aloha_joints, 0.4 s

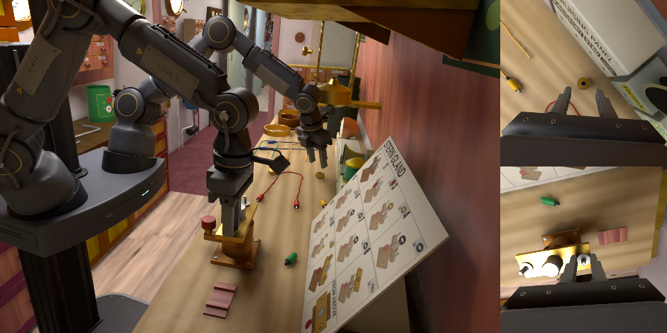R joints -36 46 -37 82 7 61 0, 533 -130 105, 0 0 -100, 6 -100 0, 23. L joints 6 43 -10 74 -34 47 59, 605 401 64, 20 27 -94, 81 -59 0, 45. Torso joints 543. Base. Camera 750 -629 453, -32 87 -38, 93 36 4
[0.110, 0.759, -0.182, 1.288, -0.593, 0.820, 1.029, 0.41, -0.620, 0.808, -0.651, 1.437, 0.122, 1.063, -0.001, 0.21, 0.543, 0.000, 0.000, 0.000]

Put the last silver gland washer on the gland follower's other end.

[0.110, 0.759, -0.182, 1.288, -0.593, 0.820, 1.029, 0.41, -0.617, 0.812, -0.649, 1.437, 0.123, 1.058, -0.001, 0.35, 0.543, 0.000, 0.000, 0.000]
